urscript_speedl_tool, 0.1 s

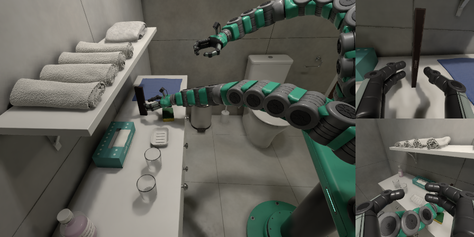R 88 279 782, -77 26 -59, -61 0 79, 36, tips 0 -27 130, 12 26 130, -12 26 131. L -188 565 828, -93 27 24, 25 -1 97, 36, tips 0 27 146, 12 -26 146, -12 -26 147. Camera 656, -2 64 77, 100 4 0

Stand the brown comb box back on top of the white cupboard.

speedl(in_tool([-0.001, 0.002, -0.005, 0.00, 0.00, 0.00]), a=5) # right
rq_move(180) # right
set_thumb([0.000, 0.000, 0.000]) # right
set_index([0.000, 0.000, 0.000]) # right
set_middle([0.000, 0.000, 0.000]) # right
speedl(in_tool([0.065, 0.001, -0.150, 0.00, 0.00, 0.00]), a=5) # left
rq_move(182) # left
set_thumb([0.000, 0.000, 0.000]) # left
set_index([0.000, 0.000, 0.000]) # left
set_middle([0.000, 0.000, 0.000]) # left
